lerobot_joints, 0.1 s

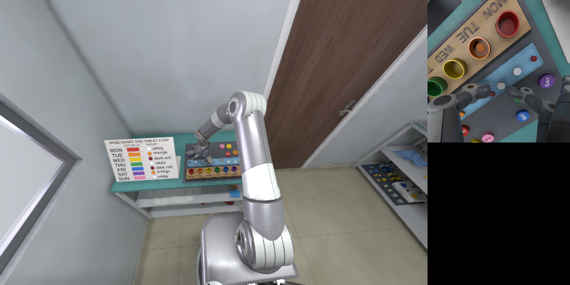R joints 2 54 23 100 -43 34 -14, 602 170 53, 5 5 -100, 67 74 7, 28, tips 0 -27 158, 30 124 157, 0 24 160, -30 125 157. Torso joints 875. Base. Camera 18 149 921, 65 -6 -76, -10 -100 0
{"j1.pos": 1.8, "j2.pos": 53.9, "j3.pos": 23.4, "j4.pos": 100.0, "j5.pos": -43.4, "j6.pos": 34.3, "j7.pos": -13.9, "grip.pos": 18, "thumb_x.pos": 0.0, "thumb_y.pos": -26.6, "thumb_z.pos": 158.1, "index_x.pos": 30.3, "index_y.pos": 124.5, "index_z.pos": 157.0, "middle_x.pos": 0.0, "middle_y.pos": 24.2, "middle_z.pos": 160.3, "ring_x.pos": -30.3, "ring_y.pos": 125.0, "ring_z.pos": 156.7, "t1.pos": 874.7, "forward.pos": 0.0, "left.pos": 0.0, "turn_left.pos": 0.0}

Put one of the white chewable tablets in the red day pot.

{"j1.pos": 2.9, "j2.pos": 55.2, "j3.pos": 24.2, "j4.pos": 98.6, "j5.pos": -44.1, "j6.pos": 33.5, "j7.pos": -16.8, "grip.pos": 18, "thumb_x.pos": 0.0, "thumb_y.pos": -26.8, "thumb_z.pos": 158.0, "index_x.pos": 30.3, "index_y.pos": 124.6, "index_z.pos": 157.0, "middle_x.pos": 0.0, "middle_y.pos": 24.4, "middle_z.pos": 160.2, "ring_x.pos": -30.3, "ring_y.pos": 124.6, "ring_z.pos": 157.2, "t1.pos": 874.7, "forward.pos": 0.2, "left.pos": 0.0, "turn_left.pos": 0.0}
